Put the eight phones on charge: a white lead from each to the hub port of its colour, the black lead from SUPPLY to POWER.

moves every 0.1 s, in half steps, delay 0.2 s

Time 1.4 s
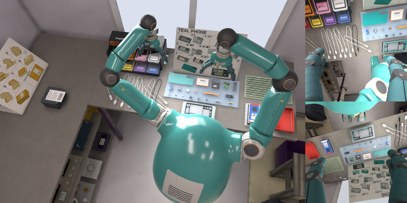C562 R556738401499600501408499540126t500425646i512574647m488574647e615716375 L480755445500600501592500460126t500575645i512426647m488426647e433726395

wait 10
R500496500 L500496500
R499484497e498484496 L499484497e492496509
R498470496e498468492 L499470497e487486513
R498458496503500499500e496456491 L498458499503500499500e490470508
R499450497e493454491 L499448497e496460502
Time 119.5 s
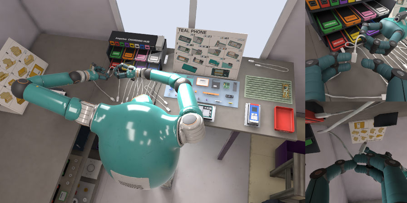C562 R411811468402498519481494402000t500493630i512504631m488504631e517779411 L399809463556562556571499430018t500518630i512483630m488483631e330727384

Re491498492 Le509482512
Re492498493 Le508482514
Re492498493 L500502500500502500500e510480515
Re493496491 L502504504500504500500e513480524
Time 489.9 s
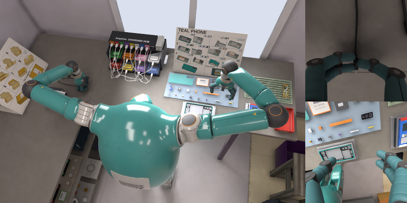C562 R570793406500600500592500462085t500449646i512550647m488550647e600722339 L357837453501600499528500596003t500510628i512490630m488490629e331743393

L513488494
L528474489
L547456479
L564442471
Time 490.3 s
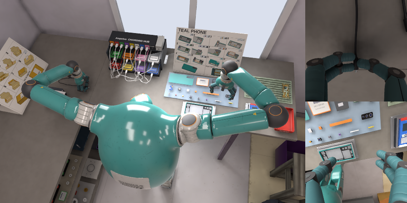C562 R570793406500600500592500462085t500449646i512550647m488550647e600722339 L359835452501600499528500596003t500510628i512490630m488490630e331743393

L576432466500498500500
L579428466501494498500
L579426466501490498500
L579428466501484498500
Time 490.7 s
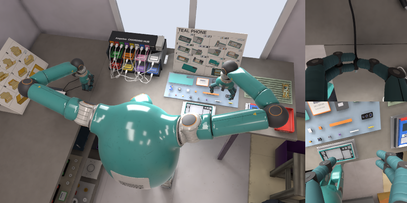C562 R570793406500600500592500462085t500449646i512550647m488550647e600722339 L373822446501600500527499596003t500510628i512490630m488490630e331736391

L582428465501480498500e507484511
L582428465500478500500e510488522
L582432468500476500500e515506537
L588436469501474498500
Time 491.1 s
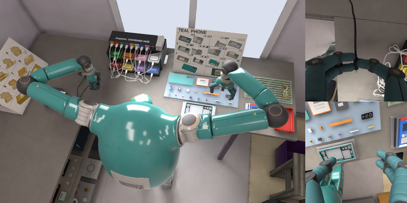C562 R570794406500600500592500462085t500449646i512550647m488550647e600722340 L391806437502600502515498599003t500510628i512490630m488490630e332731392

L594450472501472498500
L602458477503470499500
L608468483502468501500
L610474484502466501500
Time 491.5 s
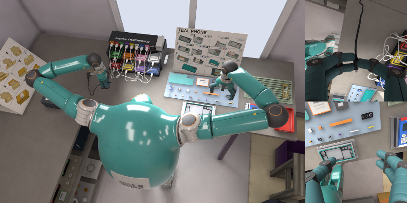C562 R570793406500600500592500462085t500449646i512550647m488550647e600722340 L411793431502600504495496600003t500510628i512490630m488490630e337735403

L610476484504466500500e613512600
L612476483504466500500e624498588
L612476483502464501500e629480572
L610476484502464501500e629458554
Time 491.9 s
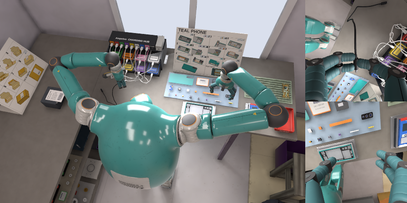C562 R570794407500600500592500462085t500449646i512550647m488550647e600722340 L435787427500600507470493595003t500510628i512490630m488490630e358741427

L610476484503466502500e625438537
L608478487504466500500e622442522
L601488507504464500500e608468511
L585502530502466501500e586492507
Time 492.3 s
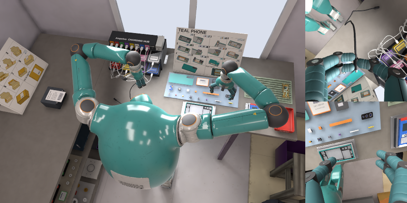C562 R570794406500600500592500462085t500449646i512550647m488550647e600722340 L459782424496599509447490584003t500510628i512490630m488490630e387733439

L539522563502468501500
L496542589503468502500
L471548599504468500500
L465550598502470501500
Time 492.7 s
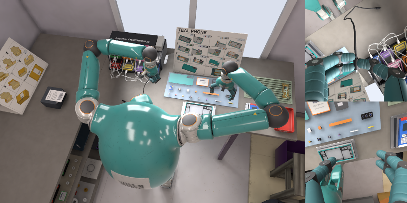C562 R570794406500600500592500462085t500449646i512550647m488550647e600722340 L473784433491599509427487567003t500510628i512490630m488490630e405730441

L468548597502472501500
L475546600503472502500
L488542602503474502500
L497538606502476504500
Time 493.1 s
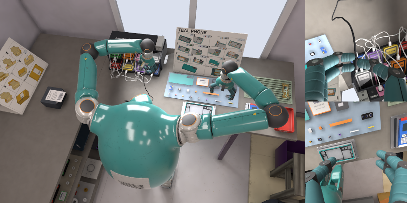C562 R570793406500600500592500462085t500449646i512550647m488550647e600722339 L466794455488599508414486549003t500510628i512490630m488490630e399736442

L510530608502480504500
L519524605503482502500
L521520589502488501500
L518518576502492501500
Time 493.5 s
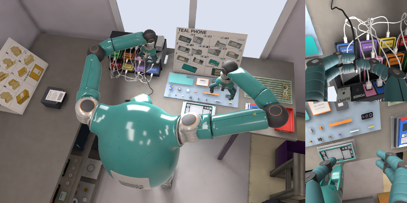C562 R570793406500600500592500462085t500449646i512550647m488550647e600722339 L466802478485599506407483533003t500510628i512490630m488490630e406741442

L513512557
L510508538
L508504519
L504500505
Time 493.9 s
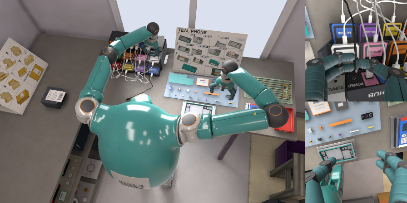C562 R570794406500600500592500462085t500449646i512550647m488550647e600722340 L469806493484599505405483527003t500510628i512490630m488490630e422744441

hold
hold
hold
hold
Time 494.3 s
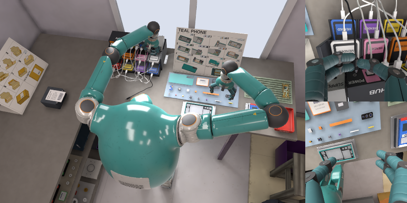C562 R570793406500600500592500462085t500449646i512550647m488550647e600722339 L470806495484598506405483527003t500510628i512490630m488490630e425745440

hold
hold
hold
hold
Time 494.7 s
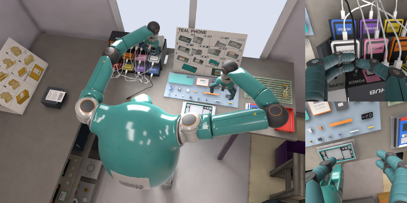C562 R570794406500600500592500462085t500449646i512550647m488550647e600722339 L470806495484598506405483527003t500510628i512490630m488490630e425745440

hold
hold
hold
hold
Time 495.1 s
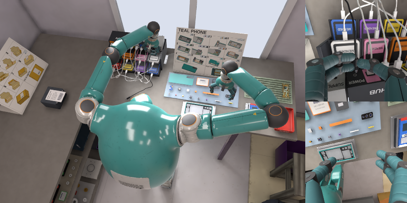C562 R570794406500600500592500462085t500449646i512550647m488550647e600722339 L470806495484598506405483527003t500510628i512490630m488490630e425745440

hold
hold
hold
hold
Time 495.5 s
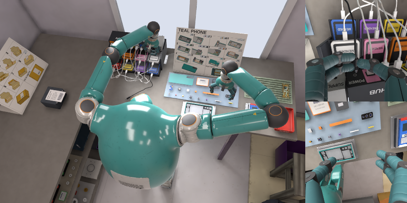C562 R570793406500600500592500462085t500449646i512550647m488550647e600722339 L470806495484598506405483527003t500510628i512490630m488490630e425745440

hold
hold
L502504508503500499500t500492496i500507497m500507497
L505508515504500500500i500507496m500508496
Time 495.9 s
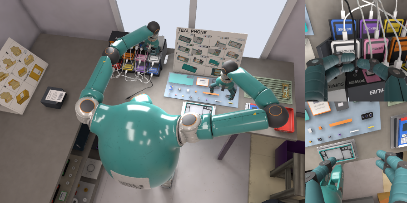C562 R570793406500600500592500462085t500449646i512550647m488550647e600722339 L470806495484598506405483527003t500510628i512490630m488490630e425745440

L505508515t500491495i500508496
L503502514
L502500513
L500502512
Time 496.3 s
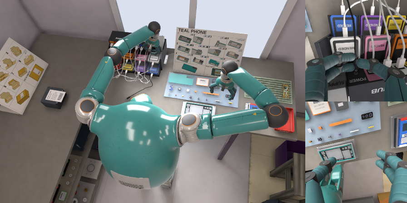C562 R570793406500600500592500462085t500449646i512550647m488550647e600722339 L471807497484598508405482527002t500510628i512490630m488490630e428745439

L501502514
L501500517
L502500520
L501500522503500499500
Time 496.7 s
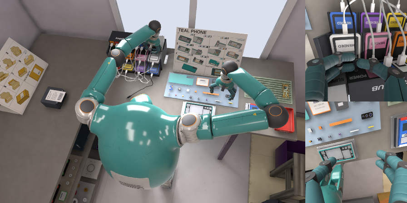C562 R570793406500600500592500462085t500449646i512550647m488550647e600722340 L471807499484598508405482527002t500510629i512490630m488490630e432746438

L499500521
hold
hold
hold
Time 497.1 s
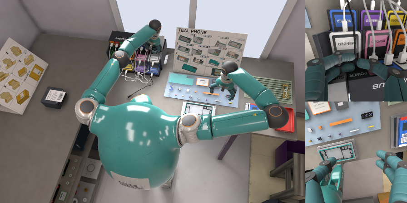C562 R570793406500600500592500462085t500449646i512550647m488550647e600722339 L471807500484598508406482527002t500510629i512490630m488491630e438746436

L500500507m500508496
L500500500t500494496i500505497m500505497
L498500499t500501499i500499499m500499499
L499498497t500506501i500495500m500494500
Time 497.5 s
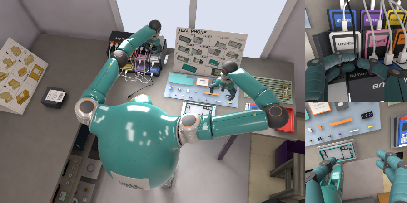C562 R570793406500600500592500462085t500449646i512550647m488550647e600722339 L471807500484598509406482527002t500510629i512490630m488491630e436746436

L501482491t500507501i500494500
L500466484498500499500t500507502i500494501m500494501
L491458469498508499500t500503501i500497501m500497501
L483462455498518499500t500501500i500499500
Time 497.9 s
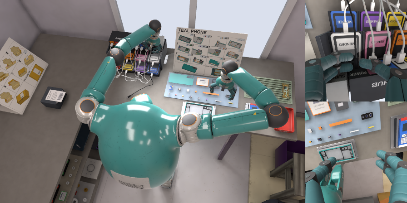C562 R570794406500600500592500462085t500449646i512550647m488550647e600722340 L472804499484598509405482527012t500515629i512486630m488486630e431745438

L476464446498526499500
L471472439497544498500i500501500
L466478433497564498500t500499500m500501500
L465488435497574498500
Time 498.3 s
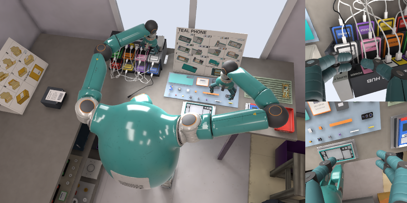C562 R570793406500600500592500462085t500449646i512550647m488550647e600722339 L468796489486598511411483542016t500517630i512484631m488484631e416739442

L468498441495576497500
L472506446495576497500
L474508450495576497500
L473512451496576500500
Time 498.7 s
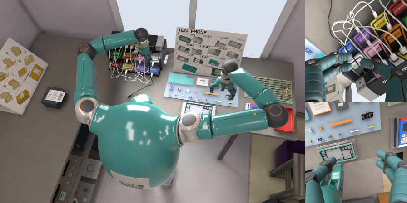C562 R570793406500600500592500462085t500449646i512550647m488550647e600722339 L460794475495599515447485583015t500516630i512485631m488485631e395736441

L474512454495574501500
L476512455495574501500
L477512456496576500500
L477514456496576500500
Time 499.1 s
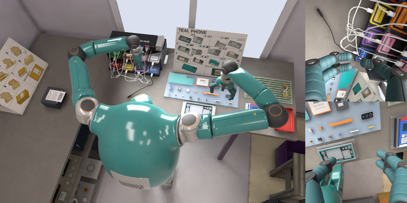C562 R570793406500600500592500462085t500449646i512550647m488550647e600722339 L455796464503599513501487599015t500516630i512485631m488485631e382738439

L476514458496576502500
L478512459496576502500
L478512459496574502500
L478514459496576502500e475498487
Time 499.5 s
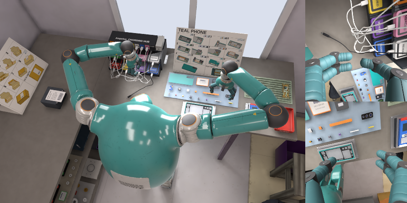C562 R570793406500600500592500462085t500449646i512550647m488550647e600722339 L450799455507599507555490583015t500516630i512485631m488485631e373739435

L476516458498576503500
L477520461498576503500
L477528465498576503500
L476532470498574503500
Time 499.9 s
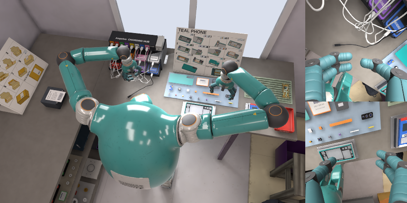C562 R570793406500600500592500462085t500449646i512550647m488550647e600722339 L445803445507600501592493539014t500516630i512485631m488485631e368740433

L477538472501576503500
L477546477501576503500
L477552484501574503500
L478558487502574504500
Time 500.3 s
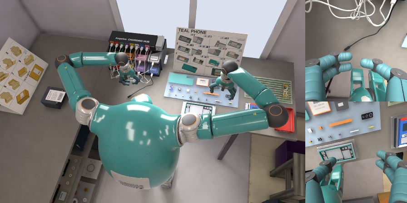C562 R570794406500600500592500462085t500449646i512550647m488550647e600722339 L439811439504600498598496483014t500516630i512485631m488485631e364743431

L481560489502574504500e498520496
L485560491502566501500e499518497
L485558494502554501500
L490550494502540501500
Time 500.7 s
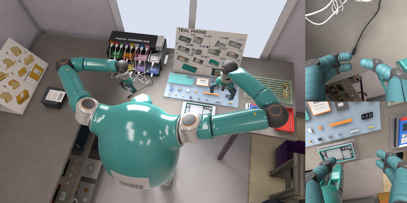C562 R570793406500600500592500462085t500449646i512550647m488550647e600722339 L435823436499600498575499433014t500516630i512485631m488485631e363748430

L497534498502528501500
L500518500500514500500
hold
hold
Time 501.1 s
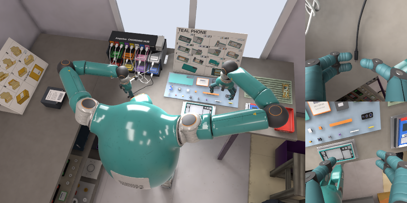C562 R570793406500600500592500462085t500449646i512550647m488550647e600722339 L433833435498600499554500416014t500516630i512485631m488485631e363753429

L498518499500498500500
L497538498500496500500
L498542499500494500500
L500534500
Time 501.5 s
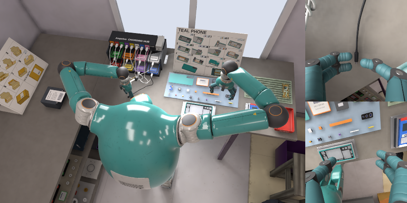C562 R570793406500600500592500462085t500449646i512550647m488550647e600722339 L433836435498600499554500416014t500516630i512485631m488485631e363754429

L498520499
L500506500500498500500
L500502500
hold
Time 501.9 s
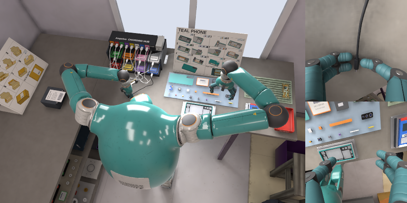C562 R570793406500600500592500462085t500449646i512550647m488550647e600722339 L432842435498600499556500417014t500516630i512485630m488485631e364759429

Lt500496500i500504500m500504500
Li500505500m500505500
L500504500t500496500m500505500
Lt500496500i500504500m500505500
Lt500501500i500504501m500500501
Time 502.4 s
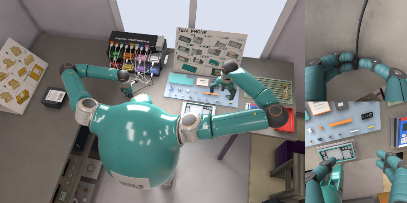C562 R570794406500600500592500462085t500449646i512550647m488550647e600722340 L432842435498600499556500417008t500513629i512488630m488488631e364759429

Lt500500499i500501500m500501499
Lt500496498i500503499m500504498
Lt500492496i500505497m500506497
L499502497m500506497
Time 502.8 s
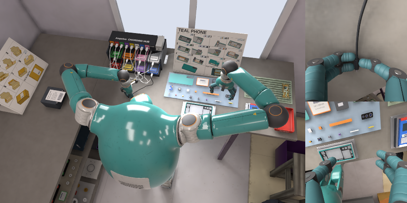C562 R570794406500600500592500462085t500449646i512550647m488550647e600722340 L432842435498600499556500417006t500513629i512491630m488490630e364759429

Lm500506497
hold
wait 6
L500490500
L500480500
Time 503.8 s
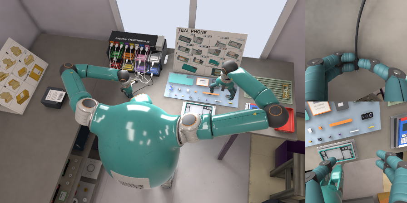C562 R570793406500600500592500462085t500449646i512550647m488550647e600722339 L432842435498600499556500417004t500511629i512491630m488491630e364759429

L500474500
L500476500
hold
hold
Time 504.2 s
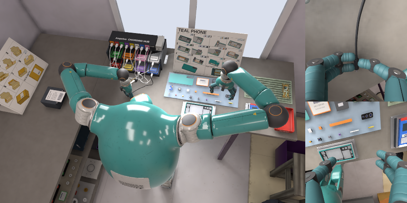C562 R570793406500600500592500462085t500449646i512550647m488550647e600722339 L432838435498600499556500417004t500511629i512491630m488491630e363757429

L500500500
hold
L503496499500498500500
L514486497500488500500
L526470495500474500500
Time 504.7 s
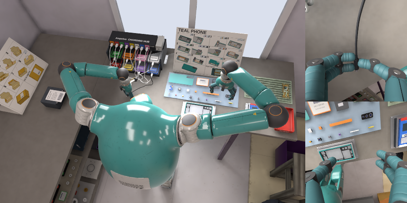C562 R570793406500600500592500462085t500449646i512550647m488550647e600722339 L432837435498600499557500418004t500511629i512491630m488491630e363756429

L539454493500454500500
L552442491500438500500
L553440492499428502500e543484526
L551444496499422502500e544482524
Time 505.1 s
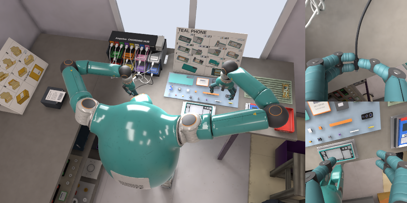C562 R570793406500600500592500462085t500449646i512550647m488550647e600722339 L439829434499600499576500435004t500511629i512491630m488491630e366755431

L549450499500420500500
L548452501500422500500
L546456504499422502500
L546460509500420500500
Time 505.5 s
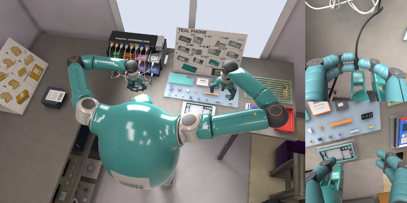C562 R570793406500600500592500462085t500449646i512550647m488550647e600722339 L451817433500600498599500488004t500511629i512491630m488491630e375752436

L545462511500420500500
L544464512500422500500
L544466517500422500500e539480509
L542470523500422500500e535480507
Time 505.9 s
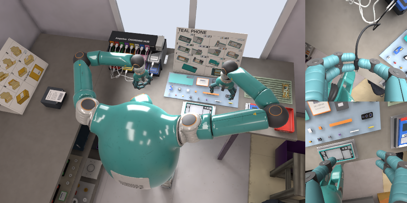C562 R570793406500600500592500462085t500449646i512550647m488550647e600722340 L461808434501600498589500546004t500511629i512491630m488491630e385749439

L536472533500420500500e531484507
L529478541501420498500
L521484550501420498500
L516488556501422498500
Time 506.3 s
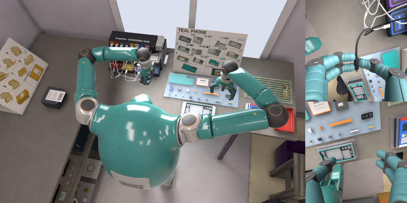C562 R570794406500600500592500462085t500449646i512550647m488550647e600722340 L469801440503600499547500588004t500511629i512491630m488491630e393745441

L510496557500422500500
L508502561500422500500
L509504563500420500500
L510506564503422499500
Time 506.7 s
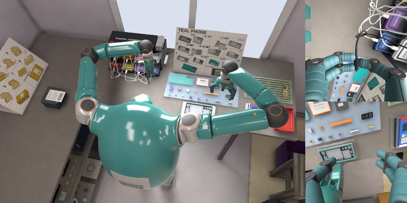C562 R570793406500600500592500462085t500449646i512550647m488550647e600722339 L473799453504600501489500599004t500511629i512491630m488491630e397744442

L511508567503422499500
L512510570501422498500
L515514576500422500500
L519518581502426501500
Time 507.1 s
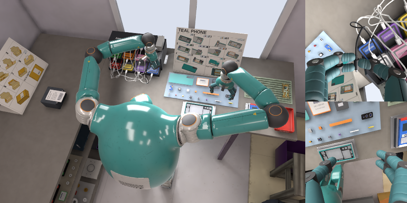C562 R570793406500600500592500462085t500449646i512550647m488550647e600722339 L475800467503600503435500576004t500511629i512491630m488491630e402745442

L519520581502440501500
L516520575503456499500
L512516558503478499500
L507512539
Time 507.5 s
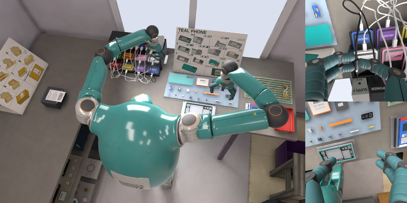C562 R570794406500600500592500462085t500449646i512550647m488550647e600722340 L479804485501600503406500534004t500511629i512491630m488491630e414746442

L505506519
hold
L502500501502500501500
hold
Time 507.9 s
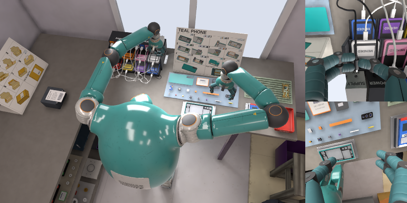C562 R570793406500600500592500462085t500449646i512550647m488550647e600722340 L480806492501600504404500529004t500511629i512491630m488491630e424747440

hold
hold
hold
hold
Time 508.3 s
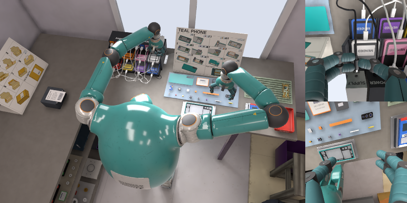C562 R570793406500600500592500462085t500449646i512550647m488550647e600722339 L480806492501600505404499529004t500511629i512491630m488491630e424747440

hold
L503502511
L505502519498498499500t500491495i500507497m500508497
L505500519m500508496
L503500514i500508496
L500500512m500509496
